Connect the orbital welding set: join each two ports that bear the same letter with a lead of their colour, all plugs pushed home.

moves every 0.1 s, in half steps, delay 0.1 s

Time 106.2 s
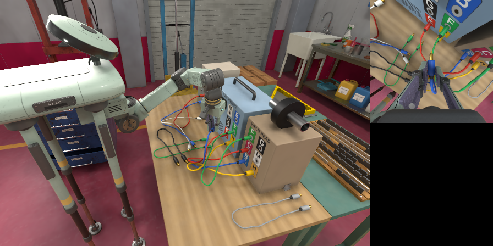C535 R536629429515598515571500429016e496602500

R545494546501568498500e479508545
R546496541501560498500e479506539
R544498532499542498500e490510523
R537500523500526500500
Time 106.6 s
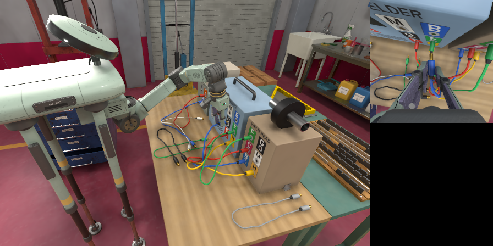C535 R545627438521597507532500405016e493604507

R522502511
hold
hold
hold
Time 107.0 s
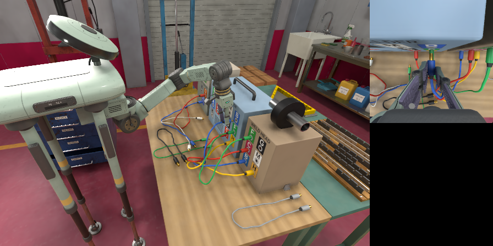C535 R549628440522597506526500403016e494605507

hold
R511500501500502500500
R522500505498504501500
R524500506
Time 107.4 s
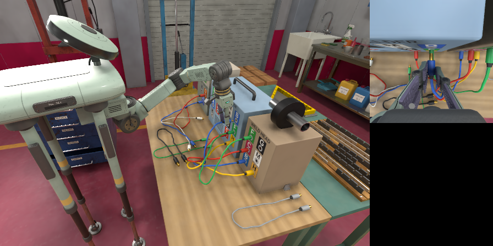C535 R550628441522597506525500403016e494605507

R520500507
R513500503
hold
hold
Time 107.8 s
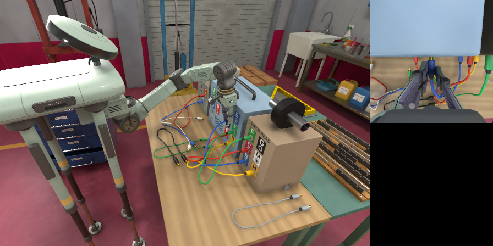C535 R554628441521598505524500403016e495606506

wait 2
R516502504501500496500
R527502509502500493500
R534502510502500491500
R536502511
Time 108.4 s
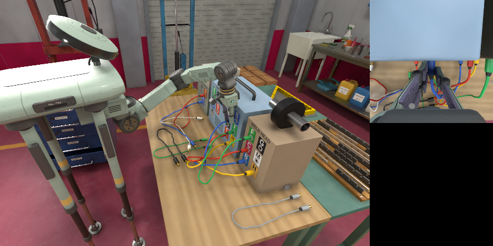C535 R555628442522597506524501403016e495606506

R534502510500500492500
R527502509
R516500504498500494500
R504500501498500499500
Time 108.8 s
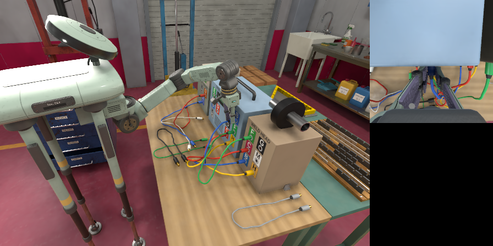C535 R556628442522597506524501403016e495606505

R502500499
hold
hold
R504500501500500500511
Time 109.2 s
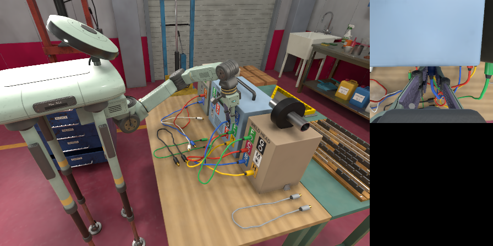C535 R556628442522598505524500403016e495606506

hold
hold
hold
hold
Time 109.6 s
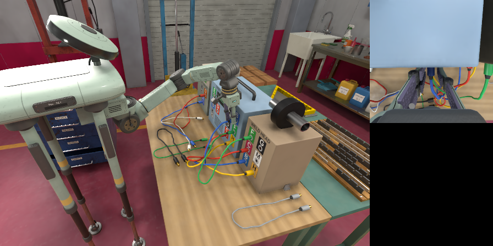C535 R557628442521598505524500403027e495606505

hold
R498488499499500498507
R491468498
R481456513500504500500
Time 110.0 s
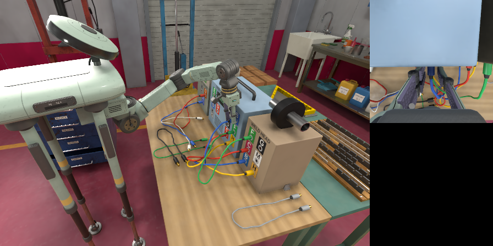C535 R556625442522597505524499403032e495604505

R470462543502508499500
R463488572502512499500
R459518587499516498500e440512584
R460544591500516500500e432526593
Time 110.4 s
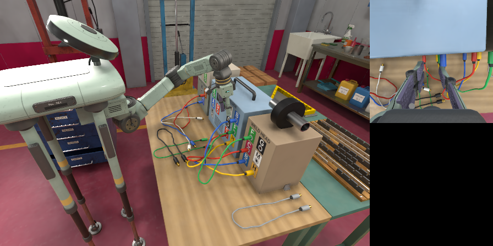C535 R549622454523597504516500401034e486604516

R460556589500516500500e432538586
R461564587500516500500e422534581
R463566585500516500500e420536573
R462564583500516500500e414532566
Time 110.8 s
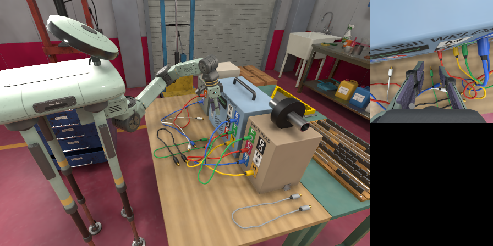C535 R541634473525597501505500400034e470611533

R463568585500516500500e409536562
R463566585500516500500e414542552
R463566585500516500500
R463566585500516500500
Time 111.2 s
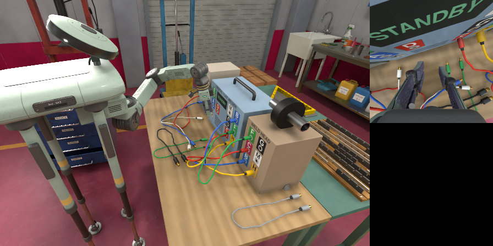C535 R533648490525597498493500400034e452621545

R462564583500516500500
R464564582502516499500
R462566583500516500500
R470562574500512500500
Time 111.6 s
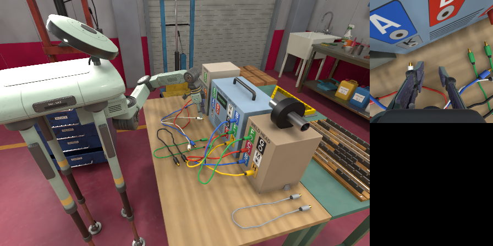C535 R525662507526597495481500402034e435636551

R484556564500508500500
R497542552
R506520546
R507504533
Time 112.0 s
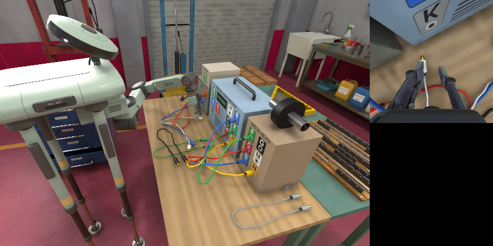C535 R523671519525596493477499403034e428644552

hold
hold
R500500500
hold
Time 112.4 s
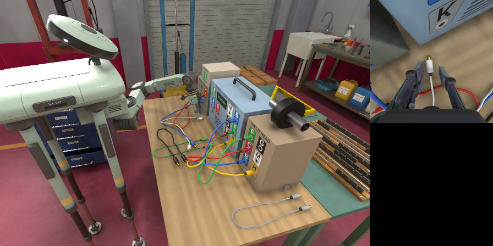C535 R524671521525597494477500403034e428644552

hold
R500514500502494499500
R501528502502488499500
R501532502500486500500
R503528503500488500500
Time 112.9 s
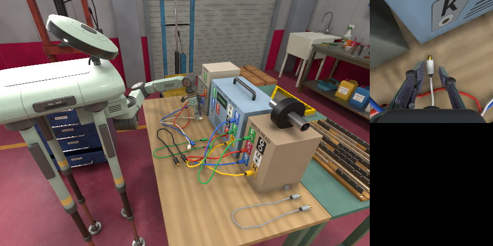C535 R524675521526597496484500401034e427645552

R501518502500492500500
hold
hold
R500504500498500501465
hold
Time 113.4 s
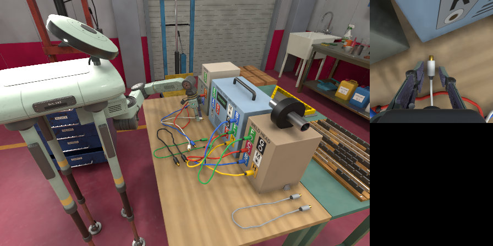C535 R524677522526596497487501401034e427646552

hold
hold
hold
hold
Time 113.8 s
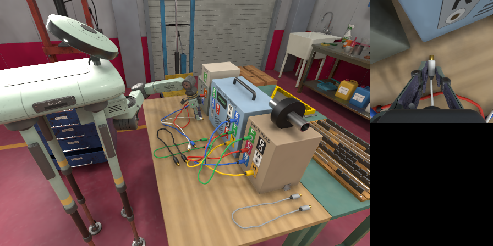C535 R524677522526597497487500401017e427646552

hold
hold
hold
hold
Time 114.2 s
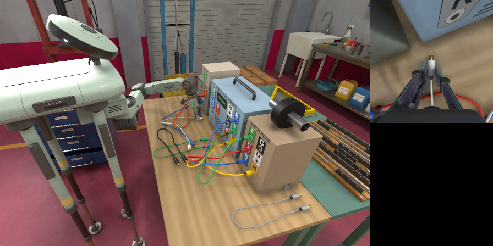C535 R524677522526597497487500401016e427646552

R499482490
R498462478500498500500
R499446457500496500500
R499440436500494500500
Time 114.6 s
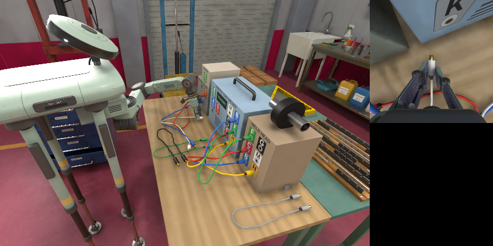C535 R524672519526597497488500401016e429642552

R498438424500492500500
R497436420500492500500
R497436420498492501500
R499438419498492501500
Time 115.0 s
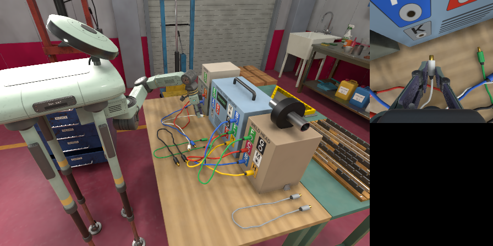C535 R523659503526596499494501400016e438630550

R497438420500492500500
R497436418500492500500
R497438420498492501500
R499438419498492501500
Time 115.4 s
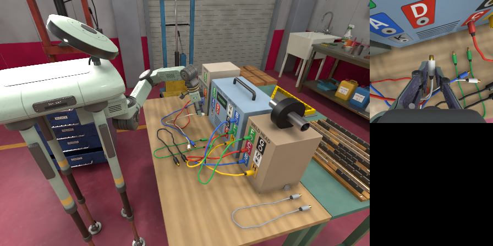C535 R523646486526596501500501400016e448617545

R499440419498492501500
R501442419500492500500
R504446414500492500500
R507452411500492500500
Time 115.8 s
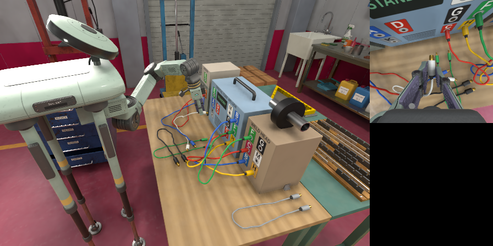C535 R523634470526597502506501400016e459603536

R512460406498492501500
R516468405498492501500e576474436
R519476402499494498500e583488432
R522484403499494498500e586498427
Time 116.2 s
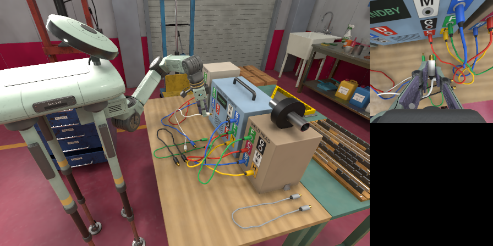C535 R526626450525597503512500401016e473596522

R521486401500494500500e574488420
R523492401498494501500e573496416
R523496401499492498500e566500414
R522498403499492498500e553494413
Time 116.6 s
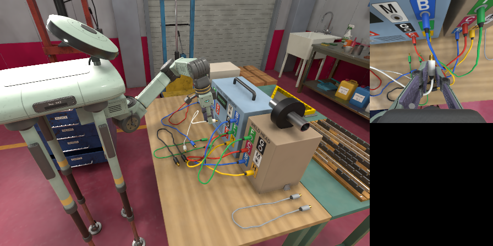C535 R530623430525597505516501401016e489595505

R521498399499494498500e544488408
R521498399499494498500e549506404
R523500401498494499500e546512401
R524502405498494501500e531504407
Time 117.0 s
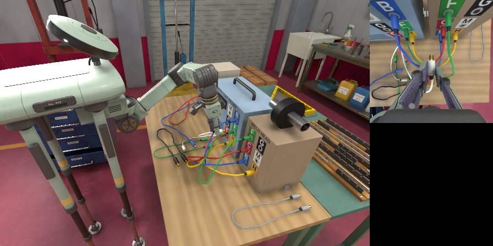C535 R535623409525597506522501402016e499595484

R524502421499494498500
R529504438
R560508459499498496500
R585516475500500494500
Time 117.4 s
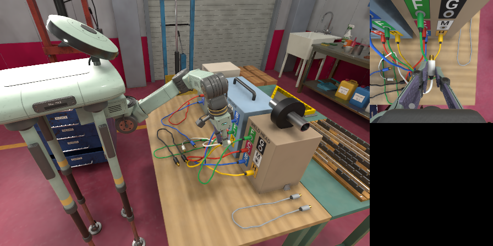C535 R541624393525597507525501403016e502595469

R581546487500500494500
R564576491500500494500
R545590496500500494500
R535588499
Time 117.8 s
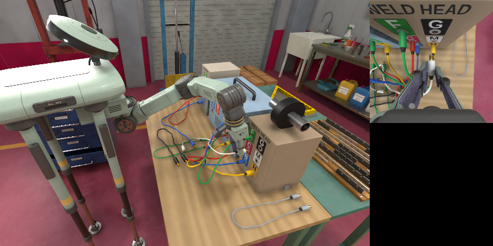C535 R556635390529595508526501403016e506602466

R532562504
R531536506499500498500
R520512505
hold
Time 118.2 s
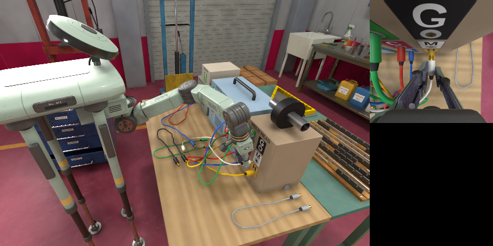C535 R563646391530595508525500403016e508606467

R500500500
hold
hold
hold
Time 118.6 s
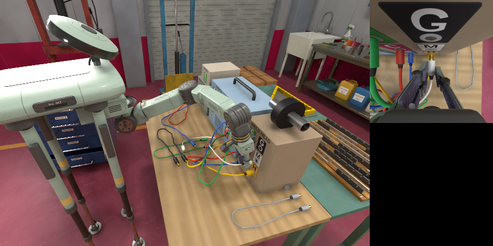C535 R563646391530595508525500403016e508606467

R509498504
R520498507
R522500506
R520500505
hold
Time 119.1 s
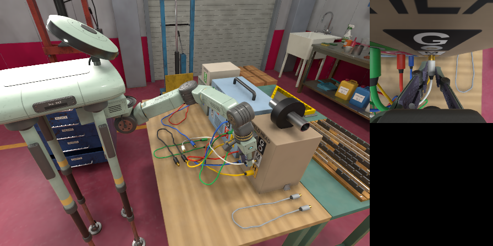C535 R566646392530595508525500403016e508607466

R507500502
hold
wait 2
R514500507501500496500
R523502510500500494500
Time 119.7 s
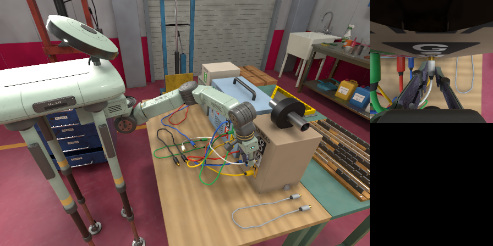C535 R567646392530595508525500403016e508607466

R528502513502500493500
R533502514502498491500
R528502513
R523502510
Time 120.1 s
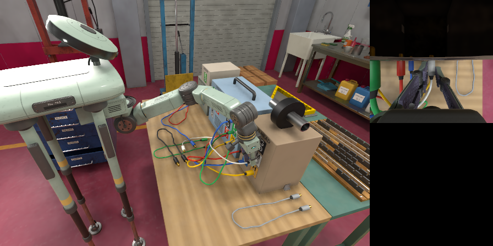C535 R569646393531595508525500403016e508607466

R514500505501498496500
R502500499500498500500
R500498500
R500500500500500500500
